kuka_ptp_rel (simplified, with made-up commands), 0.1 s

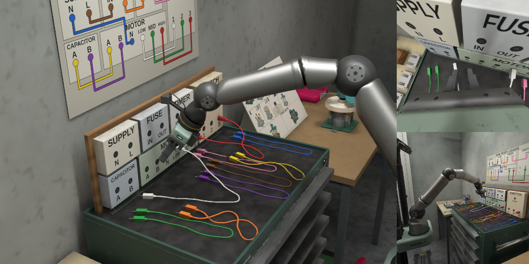R joints 23 38 47 80 -33 39 8, 733 108 1086, 54 20 -82, 34 -94 0, 22. Torso joints 498. Camera -7 1069 1732, 49 -76 -43, -85 -53 -3

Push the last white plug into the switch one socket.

PTP_REL {A1 -0.86, A2 0.92, A3 -0.56, A4 -0.10, A5 -0.55, A6 -0.74, A7 0.07}
